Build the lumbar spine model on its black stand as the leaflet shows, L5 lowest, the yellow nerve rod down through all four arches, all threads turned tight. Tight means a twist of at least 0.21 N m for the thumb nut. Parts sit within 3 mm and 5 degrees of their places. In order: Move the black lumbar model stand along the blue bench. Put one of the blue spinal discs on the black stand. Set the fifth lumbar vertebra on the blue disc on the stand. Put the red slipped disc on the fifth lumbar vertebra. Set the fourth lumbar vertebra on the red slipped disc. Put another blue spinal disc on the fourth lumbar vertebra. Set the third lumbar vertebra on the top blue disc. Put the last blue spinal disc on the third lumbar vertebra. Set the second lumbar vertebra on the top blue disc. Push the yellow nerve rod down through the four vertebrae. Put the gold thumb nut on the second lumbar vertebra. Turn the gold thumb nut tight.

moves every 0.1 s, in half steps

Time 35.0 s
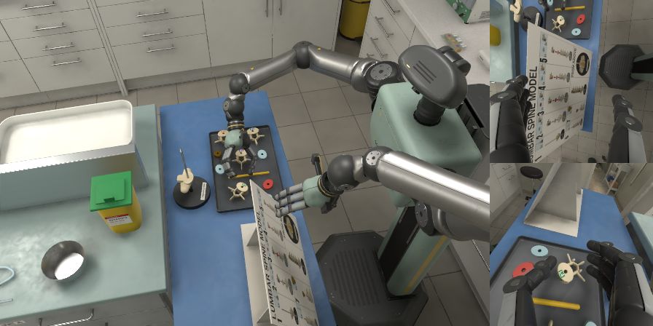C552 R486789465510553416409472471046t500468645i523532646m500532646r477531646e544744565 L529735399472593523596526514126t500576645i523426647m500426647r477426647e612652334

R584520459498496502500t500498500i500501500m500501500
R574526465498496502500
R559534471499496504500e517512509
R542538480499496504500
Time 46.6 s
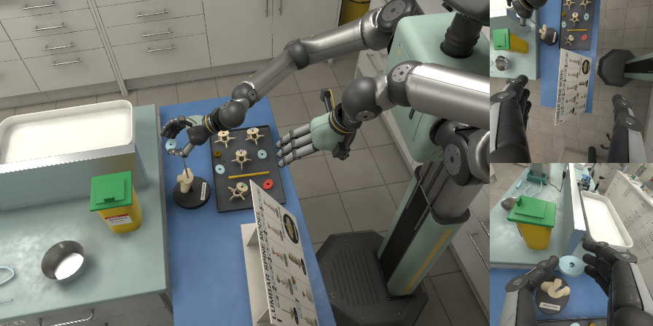C552 R431741461415552503484469593036t500471644i523526646m500525646r477528647e534717532 L529681398472593523596526514126t500576645i523426647m500426647r477426647e612598334

R508498501
R514500500500502500500
R524502500
R530502501500502502500
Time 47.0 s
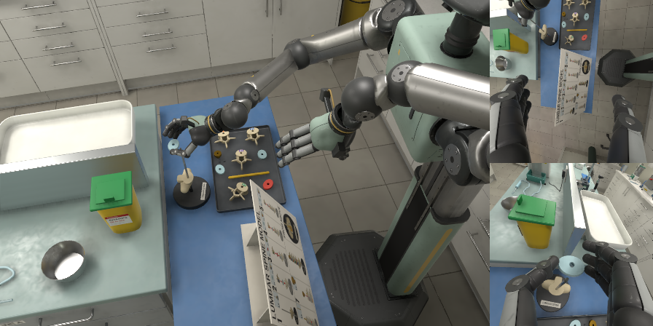C552 R433741461415552503484469594036t500471644i523526646m500525646r477528647e535717533 L529681398472593523596526514126t500576645i523426647m500426647r477426647e612598334

R528506500
R520510501
R510514502
R504520501
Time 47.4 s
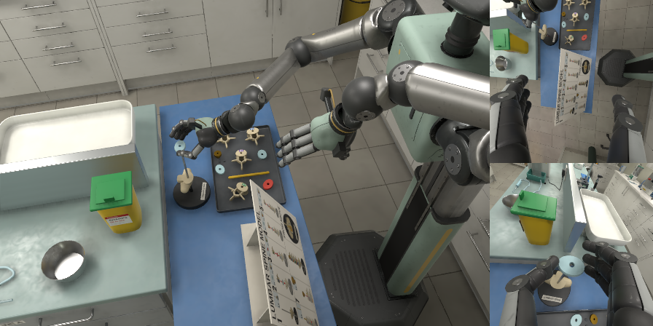C552 R437743461414551504485469594036t500471644i523526646m500525646r477528647e535717535 L529681398472593523596526514126t500576645i523426647m500426647r477426647e612598334

R502530500
R502542500
R504552501e492492497
R504560503e493494495
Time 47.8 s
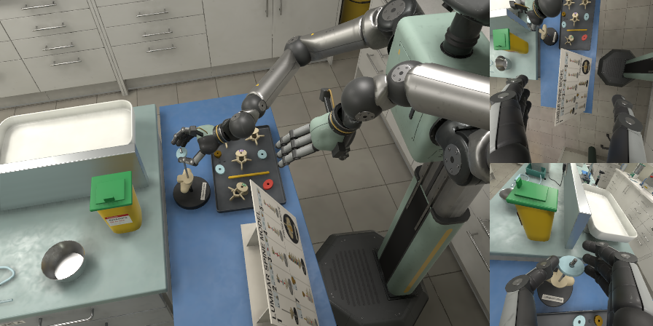C552 R437753461414551504485468594036t500471644i523526646m500525646r477528647e535716536 L529681398472593523596526514126t500576645i523426647m500426647r477426647e612598334

R502564502500500500500e496500489
R502566500e496506485
R502566500e497508483
R504564501e501514480
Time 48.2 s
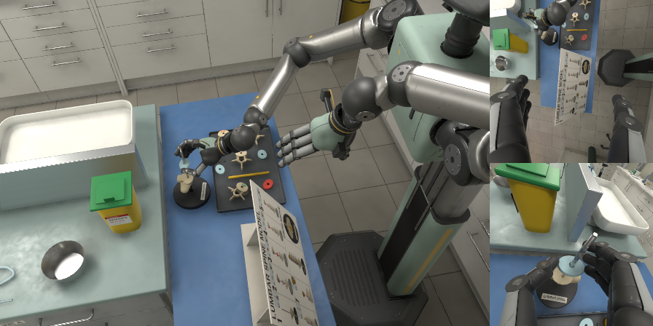C552 R437767461414552504485468594036t500471644i523526646m500525646r477527647e534717533 L529681398472593523596526514126t500576645i523426647m500426647r477426647e612598334

R504562501e510526477
R504560501e512530476
R504548503
R502532500
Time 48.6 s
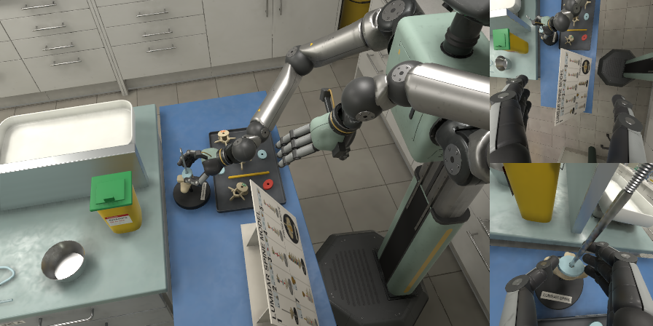C552 R437780461414552504485469594036t500471644i523526646m500525646r477527647e536721529 L529681398472593523596526514126t500576645i523426647m500426647r477426647e612598334

R504522501
R502510502
hold
Rt500501500r500498500
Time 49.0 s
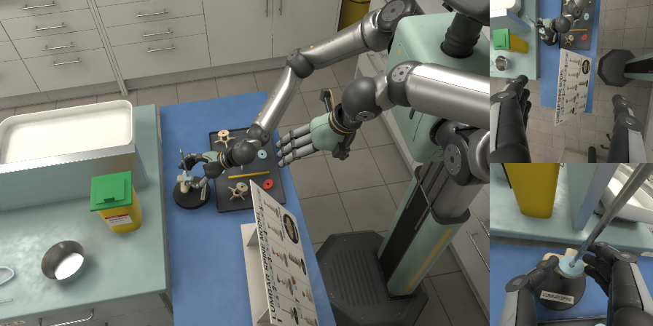C552 R437783461414552504485469594036t500471644i523526646m500525646r477527646e536723528 L529681398472593523596526514126t500576645i523426647m500426647r477426647e612598334

Rr500499500
Rt500499500r500501500
R502498500i500501500m500501500
Rt500499500i500502500m500502500r500501500
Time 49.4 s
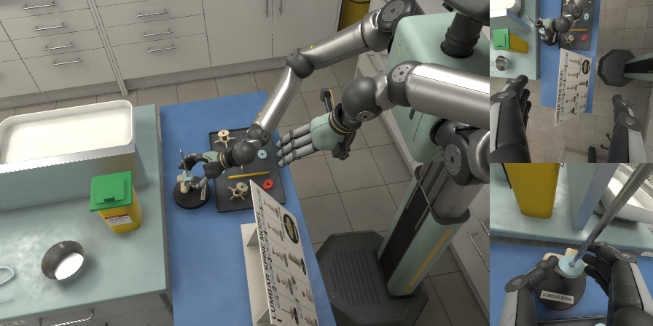C552 R437783461414552504485469594038t500470645i523526646m500526646r477528647e536723528 L529681398472593523596526514126t500576645i523426647m500426647r477426647e612598334

Rt500499500r500502500
Rt500496500i500504500m500504500r500504500
Rr500503500
Ri500503500m500504500
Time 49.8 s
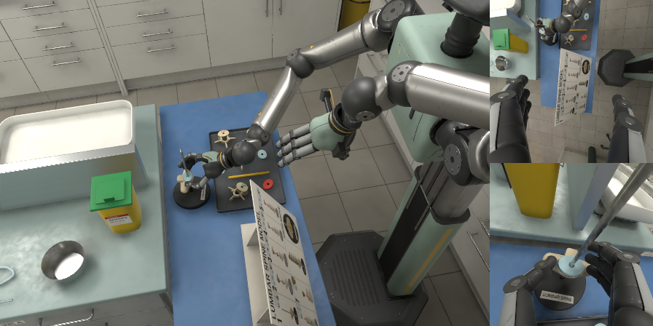C552 R437783461414552504485468594045t500467645i523530646m500530646r477531647e536723528 L529681398472593523596526514126t500576645i523426647m500426647r477426647e612598334

Ri500502500r500501500
Ri500502500m500502500
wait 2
R510490502
R520480501
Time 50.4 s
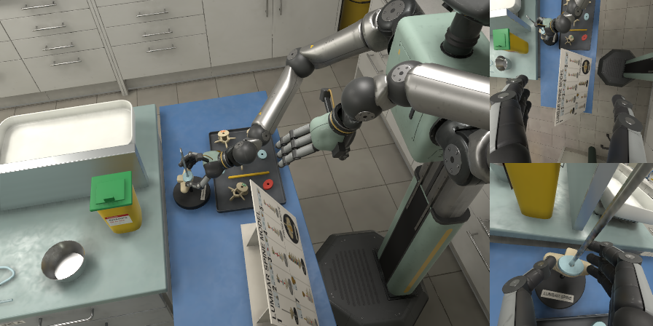C552 R438782461414552504485469594047t500467645i523532646m500532646r477532647e536722528 L529681398472593523596526514126t500576645i523426647m500426647r477426647e612598334

R538466504
R555456509500498500500
R564460518500492500500e513478559
R560472530500484498500t500499500i500501500m500501500r500501500e521472572
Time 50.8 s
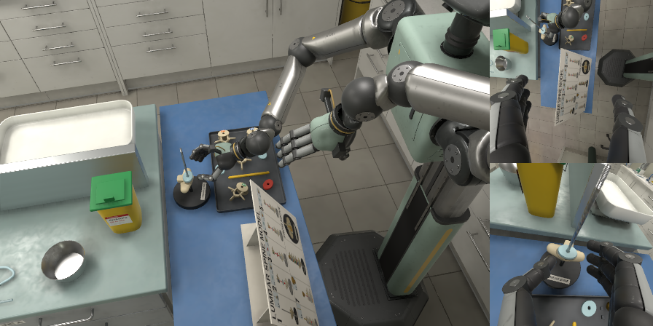C552 R450774463415552500481469593047t500466645i523532646m500532646r477532647e538719538 L529681398472593523596526514126t500576645i523426647m500426647r477426647e612598334

R548486542500474498500
R539502551501468496500 L502498502
R536508556501464496500
R533508558501462496500
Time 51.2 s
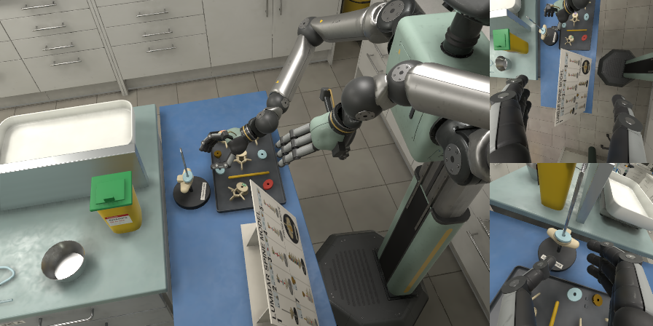C552 R458774474418554480458468585049t500466645i523533646m500532646r477533647e547713556 L529681398472593523596526514126t500576645i523426647m500426647r477426647e612598334

R533510558501460496500
R534510556501460496500e537446561
R536510556501462496500
R533508558501462496500
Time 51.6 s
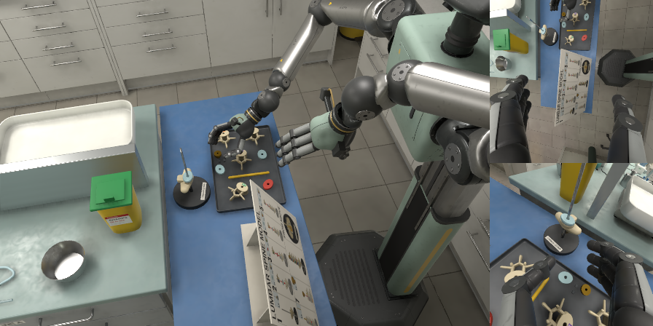C552 R466777485428556459435469570049t500466645i523533646m500533646r477533647e557702570 L529681399472593523596526514126t500576645i523426647m500426647r477426647e612598334

R533508558501462496500
R531506558501460496500
R530508553503460496500
R530510553503462496500
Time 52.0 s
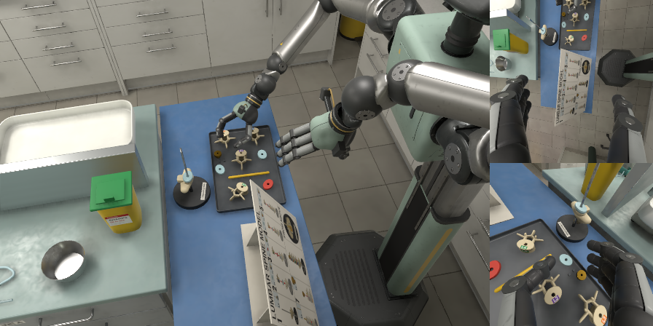C552 R473779497445559441417470547049t500466645i523533646m500533646r477533647e563694577 L529681399472593523596526514126t500576645i523426647m500426647r477426647e612598334

R530512551503462496500
R527512547502462498500
R527514545502462498500
R526516541505462497500
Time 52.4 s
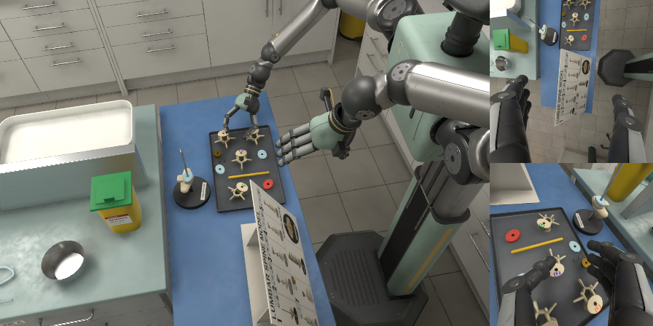C552 R479782508464561429407470522049t500466645i523533646m500533646r477533647e564691578 L529681399472593523596526514126t500576645i523426647m500426647r477426647e612598334

R526514543504460499500
R526514543504460499500
R526514541504462499500
R526514541504462499500
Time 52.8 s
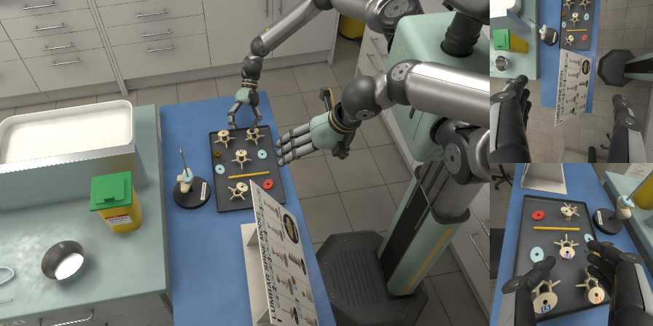C552 R485786517486563424405470493049t500466645i523533646m500533646r477533647e559690576 L529681399472593523596526514126t500576645i523426647m500426647r477426647e612598334

R526514541504460499500e442492469
R524516540504462499500
R522520540506464499500
R523528536504466499500
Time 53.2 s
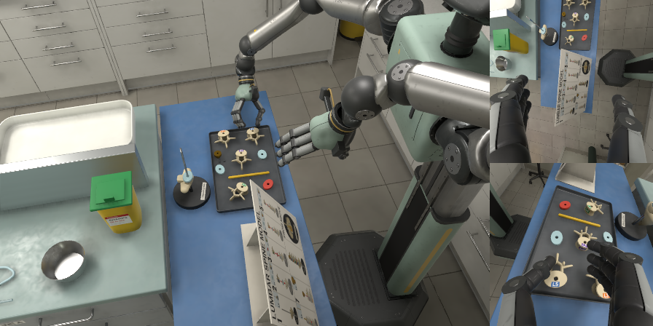C552 R490791526507565425410471467049t500466645i523533646m500533646r477533647e548689569 L529681399472593523596526514126t500576645i523426647m500426647r477426647e612598334

R520536529504472501500
R516542525504478501500
R515536519504484501500
R511524510502488500500
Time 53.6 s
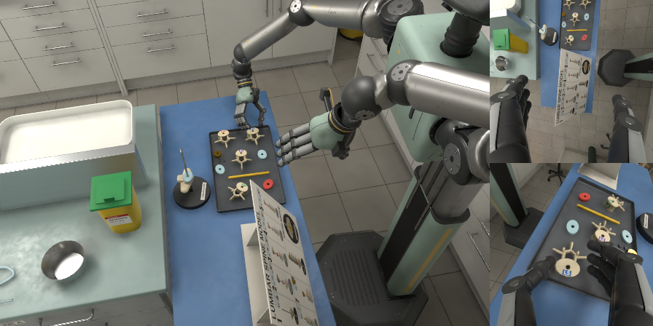C552 R494799531518567428416472453049t500466645i523533646m500533646r477533647e540694559 L529681399472593523596526514126t500576645i523426647m500426647r477426647e612598334

R506510503
hold
hold
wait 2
R502502498
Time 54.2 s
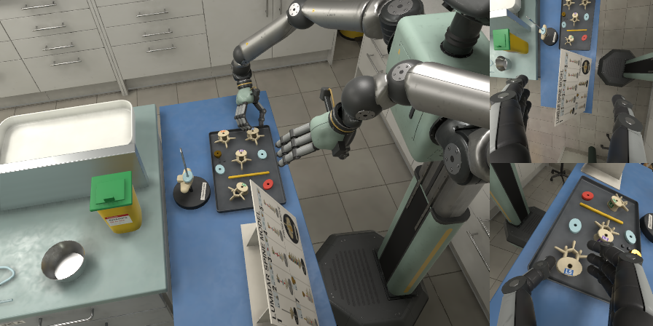C552 R494800532519567428417472452049t500466645i523533646m500533646r477533647e538696557 L529681399472593523596526514126t500576645i523426647m500426647r477426647e612598334

R502506498
R501512496
R501516496
R501516496
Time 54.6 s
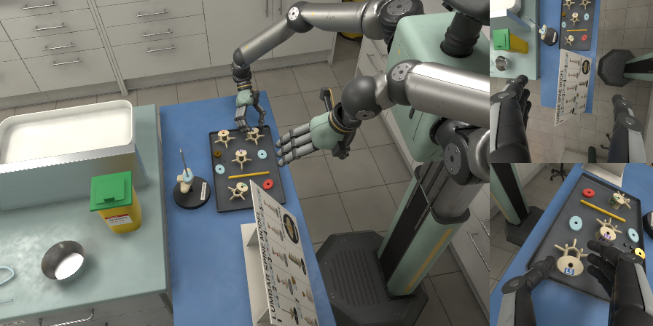C552 R494803531519567428417472452049t500466645i523533646m500533646r477533647e538698555 L529681399472593523596526514126t500576645i523426647m500426647r477426647e612598334

R502514498
R502508498
R502504498
hold
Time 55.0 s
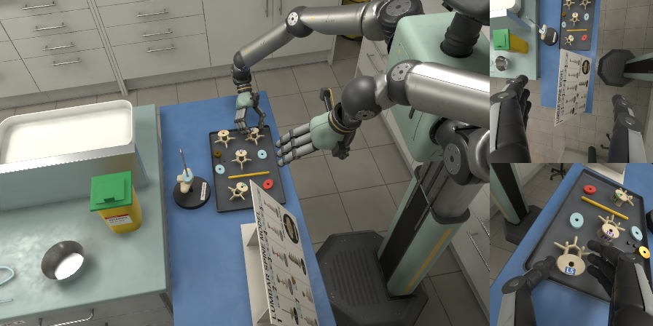C552 R493805531519567428417472452049t500466645i523533646m500533646r477533647e537701553 L529681399472593523596526514126t500576645i523426647m500426647r477426647e612598334

hold
R502496498t500501500i500499500m500499500r500498500
Rt500505500i500495500m500495500r500495500
Rt500508500i500492500m500492500
Rt500505500i500495500m500495500r500495500
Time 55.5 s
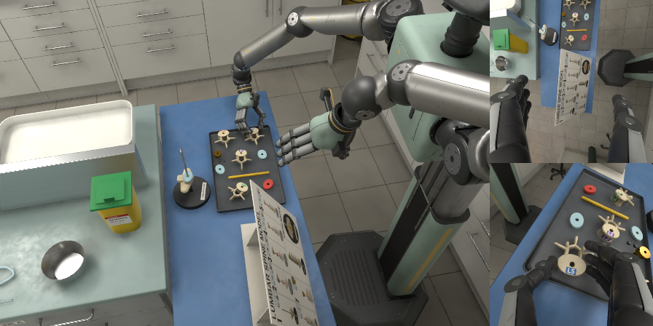C552 R493805531519567428417472452039t500470645i523527646m500527646r477529647e537701553 L529681399472593523596526514126t500576645i523426647m500426647r477426647e612598334

Rt500504500i500496500m500495500r500495500
Rt500501500i500501500m500501500r500499500
Rt500504499i500499500m500499500r500498499
Rt500507499i500498500m500498500r500497499
Rr500496499
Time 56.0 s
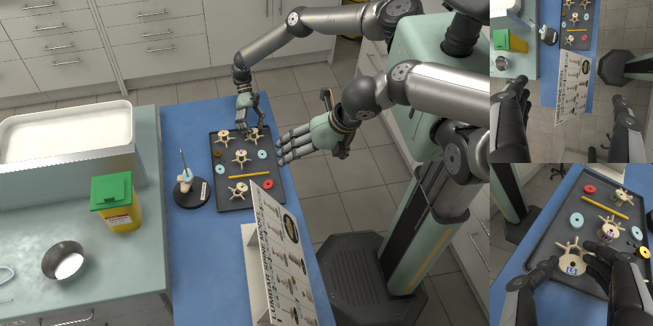C552 R493805531519567428417472452035t500472645i523526646m500525646r477529647e537701553 L529681399472593523596526514126t500576645i523426647m500426647r477426647e612598334

Rt500507499i500497500m500497500r500494499
Ri500497500m500497500r500492499
Rt500506498m500497499
Ri500498499r500491498
Rt500506498r500490498
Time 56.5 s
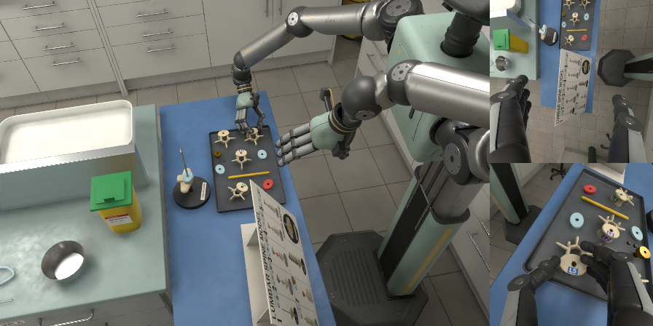C552 R493805531519567428417472452029t500474644i523522646m500521646r477530647e537701553 L529681399472593523596526514126t500576645i523426647m500426647r477426647e612598334

Rt500506499i500499500
R502496498
R502492498
R502480498
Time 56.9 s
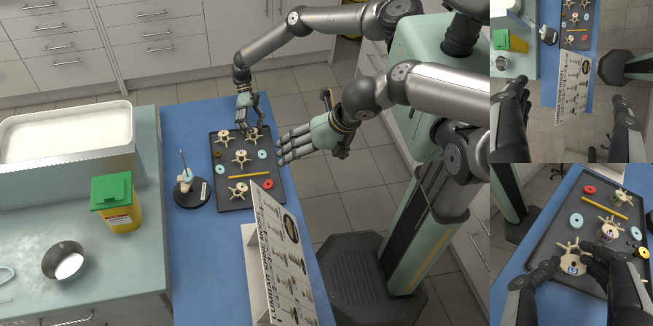C552 R493805531519567428417472452029t500474645i523521646m500521645r477529647e537700554 L529681399472593523596526514126t500576645i523426647m500426647r477426647e612598334

R502464498
R499450494500504500500
R494440487500510500500
R485440477500518500500
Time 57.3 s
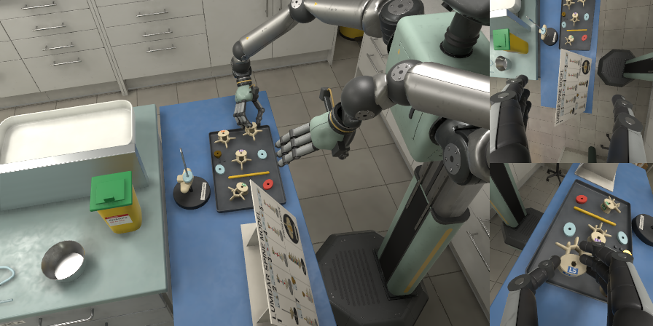C552 R492794530515567427414472456029t500474645i523521646m500521645r477529647e540692561 L529681399472593523596526514126t500576645i523426647m500426647r477426647e612598334

R477442466500528500500
R472446459500534500500
R468446457500536500500
R466448456500538500500
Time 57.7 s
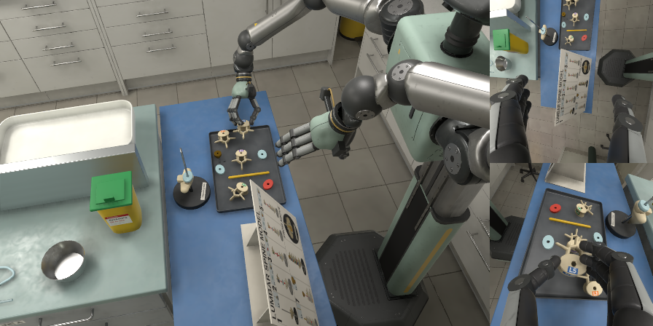C552 R485782521497567426406473479029t500474645i523521646m500521645r477529647e551687571 L529681399472593523596526514126t500576645i523426647m500426647r477426647e612598334

R464446456500538502500e542486531
R464448456498538502500e535484524
R465446454498538502500
R467448454500538500500
